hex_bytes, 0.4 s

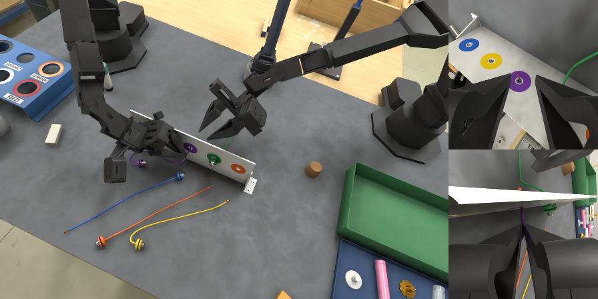R -25 509 302, 78 63 -7, 57 -75 -33, 2. L 29 491 356, -66 66 -35, 75 59 -31, 26. Camera 565, 12 84 54, 99 -14 0

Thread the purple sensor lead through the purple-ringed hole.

88B80781280F89F803FFF8008008008008008009A4
